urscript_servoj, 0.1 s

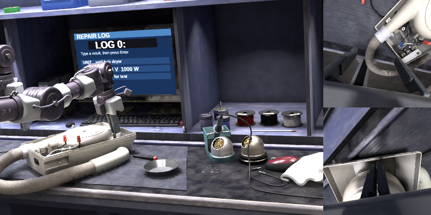R joints 76 10 0 26 -13 -92 31, 753 -321 979, 15 -8 -99, -46 -89 0, 5. L joints 134 -14 -134 83 -37 48 -167, 508 -79 1078, 0 0 -100, 0 -100 0, 104. Torso joints 735. Camera -829 -1184 1507, 89 38 -24, 37 -92 -10
servoj([1.3196, 0.1722, -0.0026, 0.4504, -0.2216, -1.6039, 0.5374]) # right
rq_move(242) # right
servoj([2.3338, -0.2469, -2.3378, 1.4443, -0.6486, 0.8359, -2.9096]) # left
rq_move(0) # left
set_torso([0.735])

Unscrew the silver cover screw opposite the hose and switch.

servoj([1.3616, 0.1850, 0.0211, 0.3582, -0.2955, -1.5596, 0.3901]) # right
rq_move(255) # right
servoj([2.3331, -0.2476, -2.3388, 1.4423, -0.6483, 0.8372, -2.9107]) # left
